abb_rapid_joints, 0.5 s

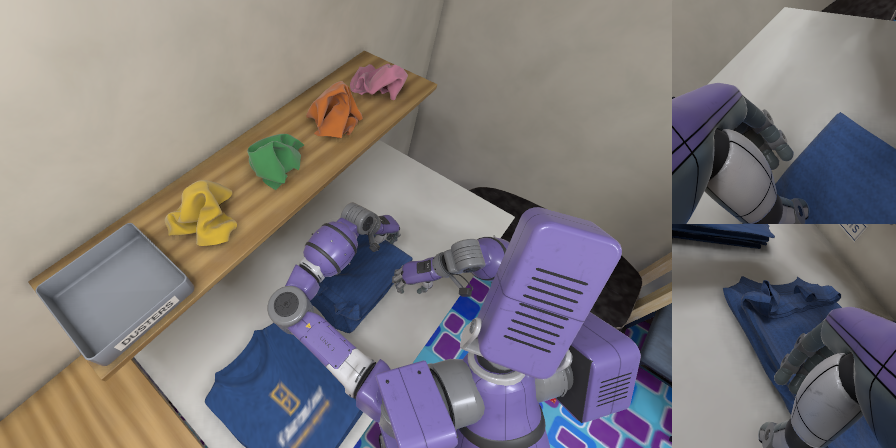R joints 90 29 -52 133 65 -88 18, 384 24 864, -1 1 -100, 36 93 0, 36, tips 16 21 124, 21 72 125, 4 73 125, -13 73 122. L joints 116 39 -77 94 96 -63 -21, 552 47 862, -1 1 -100, -29 96 1, 36, tips 15 -21 124, 21 -72 125, 4 -73 125, -12 -73 121. Torso joints 289. Base. Camera 39 341 1826, 54 -14 -83, -25 -97 0
T_ROB_R: MoveAbsJ [89.9,29.1,-52.3,132.8,65.4,-87.7,17.5], vmax, fine, tool0;
T_ROB_R: g_MoveTo 36.2;
T_ROB_R: Set_thumb [15.6,21.2,124.0];
T_ROB_R: Set_index [20.8,72.2,125.0];
T_ROB_R: Set_middle [3.8,72.7,125.2];
T_ROB_R: Set_ring [-12.5,73.1,121.6];
T_ROB_L: MoveAbsJ [116.3,38.7,-77.4,94.3,96.5,-63.3,-20.7], vmax, fine, tool0;
T_ROB_L: g_MoveTo 36.5;
T_ROB_L: Set_thumb [15.1,-21.1,124.2];
T_ROB_L: Set_index [20.7,-72.5,125.2];
T_ROB_L: Set_middle [4.1,-72.7,124.8];
T_ROB_L: Set_ring [-11.9,-72.7,121.4];
Set_torso [289.3];
Set_base [0.0,0.0,0.0];

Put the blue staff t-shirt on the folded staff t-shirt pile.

T_ROB_R: MoveAbsJ [90.2,27.7,-53.7,135.1,52.6,-95.4,37.7], vmax, fine, tool0;
T_ROB_R: g_MoveTo 36.1;
T_ROB_R: Set_thumb [15.5,20.5,124.0];
T_ROB_R: Set_index [20.7,73.0,125.2];
T_ROB_R: Set_middle [3.8,72.6,125.3];
T_ROB_R: Set_ring [-12.5,72.6,121.5];
T_ROB_L: MoveAbsJ [116.7,35.8,-76.7,84.2,96.0,-64.6,-23.0], vmax, fine, tool0;
T_ROB_L: Set_thumb [15.0,-20.8,124.2];
T_ROB_L: Set_index [20.8,-72.4,125.2];
T_ROB_L: Set_middle [4.3,-73.0,124.7];
T_ROB_L: Set_ring [-12.1,-73.3,121.2];
Set_base [0.0,0.1,0.0];
